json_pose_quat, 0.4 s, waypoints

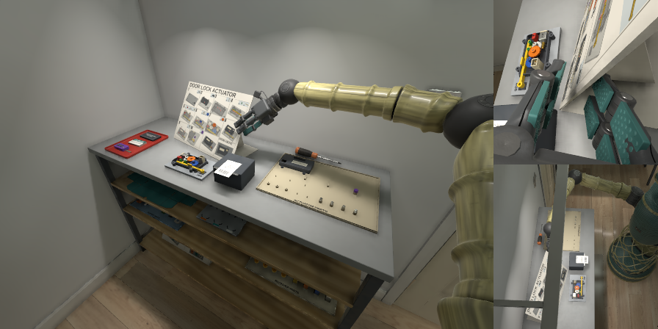R 911 -137 149, 28 70 -66, 56 -67 -49, 34. Base. Camera 138 -16 489, 82 -14 -55, -17 -98 0
{"arm": {"position": [0.911, -0.137, 0.149], "rotation": [0.337, -0.882, -0.222, -0.243], "gripper": 0.034}, "base": [0.000, 0.000, 0.000]}

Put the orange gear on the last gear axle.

{"arm": {"position": [0.912, -0.137, 0.149], "rotation": [0.336, -0.882, -0.222, -0.245], "gripper": 0.000}}
